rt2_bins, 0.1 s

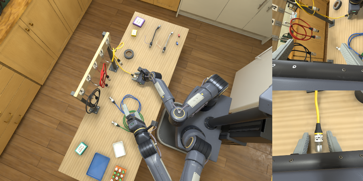R 589 -141 22, 69 -5 -72, -6 -100 1, 41. L 487 158 335, 64 -66 -39, -53 -1 -85, 110. Base. Camera 403 282 1222, 11 -26 -96, -93 -37 -1

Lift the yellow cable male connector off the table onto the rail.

0 129 128 126 128 128 128 160 128 128 128 128 128 128 0 128 128 128
